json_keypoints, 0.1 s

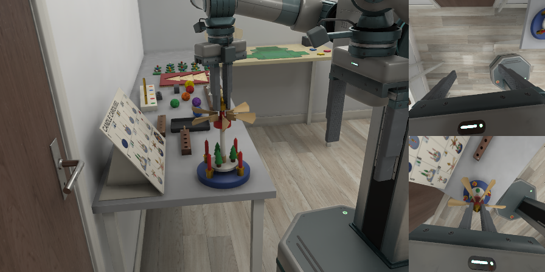R 537 39 222, 1 0 -100, -96 -29 -1, 21. L 414 441 260, 0 0 -100, 0 -100 0, 128. Base. Camera 766 892 541, -18 -89 -42, -97 22 -4
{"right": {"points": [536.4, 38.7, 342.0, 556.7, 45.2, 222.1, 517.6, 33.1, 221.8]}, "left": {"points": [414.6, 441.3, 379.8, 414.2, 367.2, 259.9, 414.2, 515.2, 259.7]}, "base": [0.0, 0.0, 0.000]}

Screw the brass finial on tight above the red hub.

{"right": {"points": [536.4, 38.1, 341.1, 554.1, 33.9, 221.1, 519.7, 44.7, 221.1]}, "left": {"points": [414.3, 441.6, 379.9, 414.2, 367.5, 259.9, 414.1, 515.5, 259.9]}, "base": [0.2, 0.2, 0.000]}
